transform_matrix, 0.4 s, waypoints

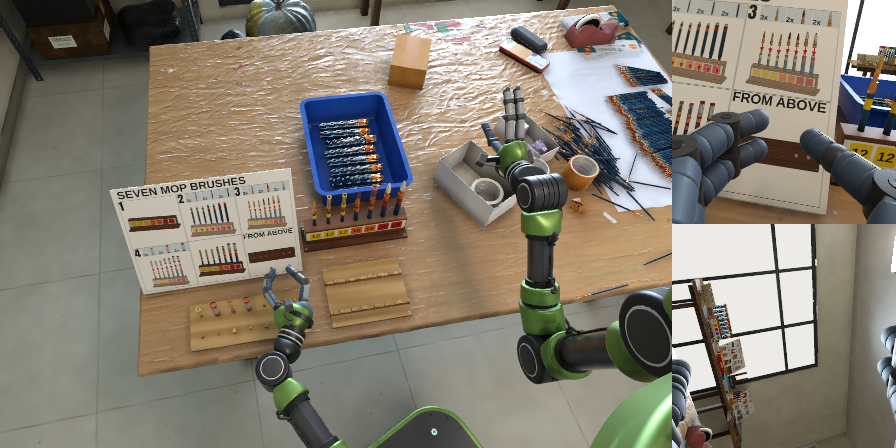R 598 -462 1160, 88 -41 26, -23 11 97, 126, tips 0 -75 146, 12 74 147, -12 74 147. L 645 104 892, 95 -30 0, -30 -95 0, 22, tips 0 20 145, 12 -19 147, -12 -19 147. Base. Camera 195 296 1912, 41 -32 -85, -57 -82 3
right matrix: 0.420 -0.235 0.876 0.598 0.907 0.109 -0.406 -0.462 -0.001 0.966 0.259 1.160; gripper: 0.126; thumb: 0.000 -0.075 0.146; index: 0.012 0.074 0.147; middle: -0.012 0.074 0.147
left matrix: 0.004 -0.300 0.954 0.645 0.002 -0.954 -0.300 0.104 1.000 0.003 -0.003 0.892; gripper: 0.022; thumb: 0.000 0.020 0.145; index: 0.012 -0.019 0.147; middle: -0.012 -0.019 0.147
base: 0.000 0.000 0.000

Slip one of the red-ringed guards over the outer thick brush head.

right matrix: 0.421 -0.235 0.876 0.598 0.907 0.111 -0.406 -0.461 -0.001 0.966 0.260 1.160
left matrix: 0.005 -0.275 0.961 0.623 0.002 -0.961 -0.275 0.202 1.000 0.003 -0.004 0.854; index: 0.012 -0.018 0.147
